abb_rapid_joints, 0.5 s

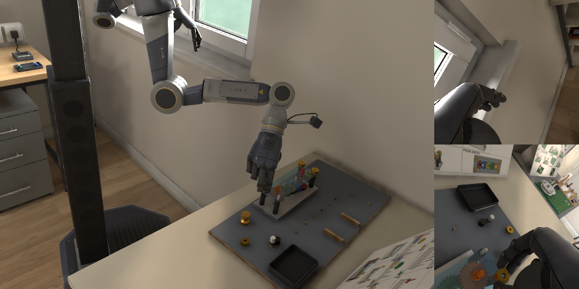R joints 50 17 -17 76 -32 -99 96, 308 -524 89, 0 0 -100, -68 -73 0, 15, tips 16 31 124, 24 61 125, 6 62 125, -10 40 64, -21 39 58. L joints -92 -39 77 137 34 -93 20, 315 177 253, -16 6 -98, -92 34 17, 96, tips 15 12 123, 21 -106 124, 4 -106 125, -13 -107 122, -28 -104 102. Torso joints 733. Base. Camera -163 -1142 671, 39 76 -53, 91 -41 8
T_ROB_R: MoveAbsJ [49.8,17.4,-17.0,76.5,-31.6,-98.6,96.0], vmax, fine, tool0;
T_ROB_R: g_MoveTo 15.2;
T_ROB_R: Set_thumb [15.6,31.4,124.1];
T_ROB_R: Set_index [23.7,61.4,125.3];
T_ROB_R: Set_middle [6.4,61.8,125.1];
T_ROB_R: Set_ring [-10.1,40.3,64.1];
T_ROB_R: Set_little [-21.2,39.2,57.8];
T_ROB_L: MoveAbsJ [-91.7,-39.1,77.2,136.8,34.1,-92.8,19.8], vmax, fine, tool0;
T_ROB_L: g_MoveTo 96.0;
T_ROB_L: Set_thumb [15.0,12.1,123.1];
T_ROB_L: Set_index [21.1,-105.7,124.2];
T_ROB_L: Set_middle [4.0,-106.2,125.3];
T_ROB_L: Set_ring [-12.5,-106.9,121.6];
T_ROB_L: Set_little [-28.1,-104.4,102.2];
Set_torso [732.5];
Set_base [0.0,0.0,0.0];

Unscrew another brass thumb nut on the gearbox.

T_ROB_R: MoveAbsJ [62.2,0.1,-13.5,95.0,-17.9,-62.6,31.0], vmax, fine, tool0;
T_ROB_R: g_MoveTo 0.2;
T_ROB_R: Set_thumb [15.7,42.8,120.0];
T_ROB_R: Set_index [22.3,56.2,123.3];
T_ROB_R: Set_middle [6.4,56.7,123.1];
T_ROB_R: Set_ring [-10.0,40.1,58.7];
T_ROB_R: Set_little [-21.0,39.9,54.3];
